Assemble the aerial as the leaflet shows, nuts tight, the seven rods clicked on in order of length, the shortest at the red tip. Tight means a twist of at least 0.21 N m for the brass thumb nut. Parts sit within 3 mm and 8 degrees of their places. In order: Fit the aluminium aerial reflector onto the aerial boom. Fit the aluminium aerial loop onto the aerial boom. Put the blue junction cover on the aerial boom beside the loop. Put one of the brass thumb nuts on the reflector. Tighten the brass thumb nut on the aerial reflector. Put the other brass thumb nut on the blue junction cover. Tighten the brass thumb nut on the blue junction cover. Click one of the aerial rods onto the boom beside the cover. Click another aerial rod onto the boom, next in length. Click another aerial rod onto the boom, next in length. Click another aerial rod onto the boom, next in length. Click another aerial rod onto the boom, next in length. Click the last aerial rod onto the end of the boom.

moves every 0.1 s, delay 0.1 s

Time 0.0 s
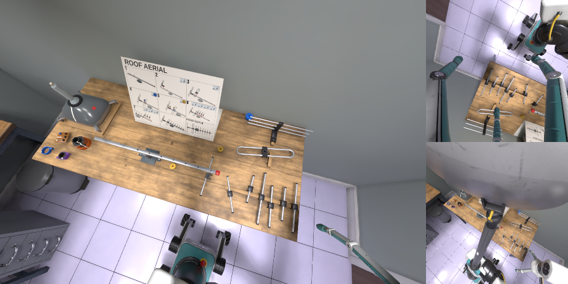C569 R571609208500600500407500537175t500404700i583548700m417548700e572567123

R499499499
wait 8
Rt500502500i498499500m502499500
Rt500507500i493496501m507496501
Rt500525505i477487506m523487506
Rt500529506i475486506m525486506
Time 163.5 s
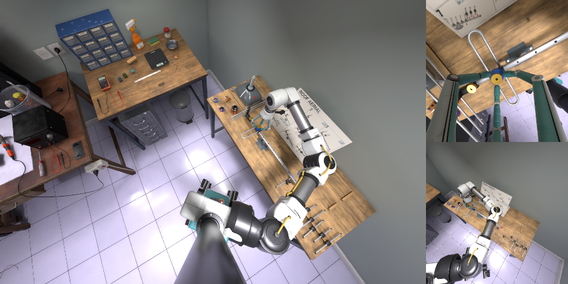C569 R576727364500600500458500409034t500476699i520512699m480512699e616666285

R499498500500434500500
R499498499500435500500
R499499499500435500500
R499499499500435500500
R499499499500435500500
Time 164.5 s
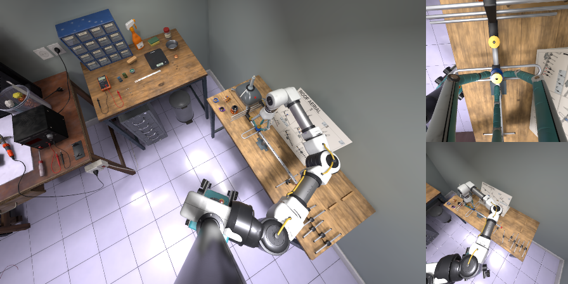C569 R576727364500600500600500501034t500476699i520512699m480512699e616662285

R499499499500434500500
R499499499500434500500
R499499499500435500500
R499500500500447500500
R498500499500468500500
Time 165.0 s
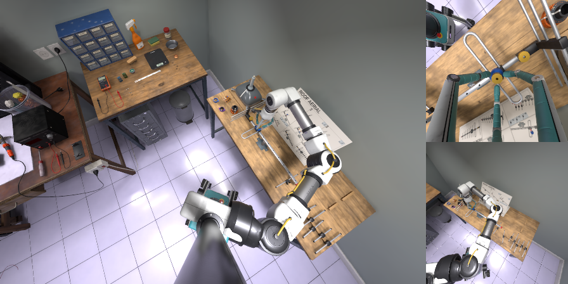C569 R576727364500600500553500585034t500476699i520512699m480512699e617661285

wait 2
R499498499
hold
Rt500505500i496498500m504498500
hold
Rt500505500i496498500m504498500
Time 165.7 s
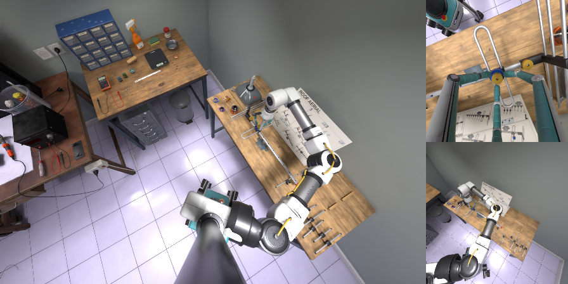C569 R576727364500600500536500593033t500477699i520511699m480511699e617660285

Rt500505500i496498500m504497500
Rt500501500i501500500m504497500
Rt500503499i497498499m503498499
Rt500509497i489493496m510494496
Rt500513496i483491494m514492494
R498499500500512500500t500512496i484491494
R499499500500533500500i485492495m513492495
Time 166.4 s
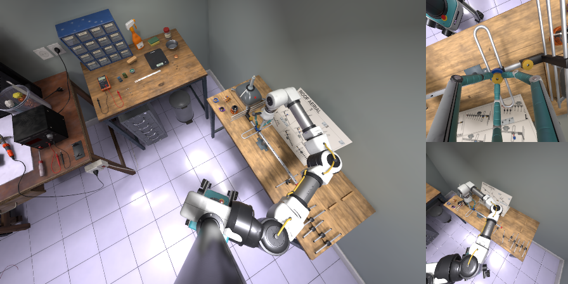C569 R576727364500600500537500593023t500483699i516509699m485509699e617660285

R499499500500553500500
R499499500500562500500
R499499500500565499500
R499499500500565499500
R499499500500565499500
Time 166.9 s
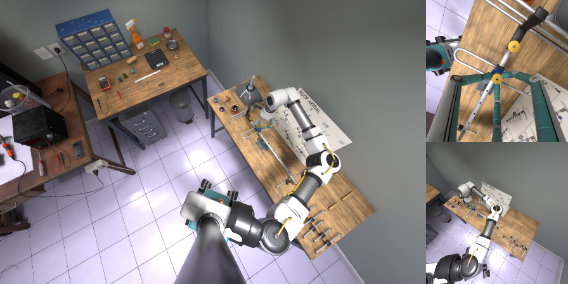C569 R576727364500600499593500536022t500483699i516509699m485509699e616661285

R499499500501565500500t500512496i485492494m515491494
R499499499501566500500t500514495i483491493m517490493
R499499499500566500500t500516495i481489493m519489492
R499499499500565500500m520489492
R499499500500565500500i480489492
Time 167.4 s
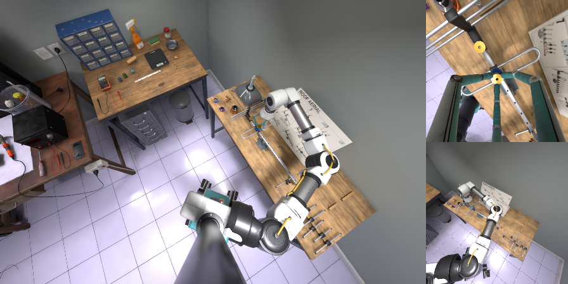C569 R576727364499600500580500440022t500483699i516509699m485509699e617663285

R500499499500565499500t500511497i486492495m514492495
R500499499500566500500
R499499499500566500500t500513496i484491494m516491494
R499499499500565500500t500515495i482490493m518489493
R499499499500565500500t500513496i484491494m516491494
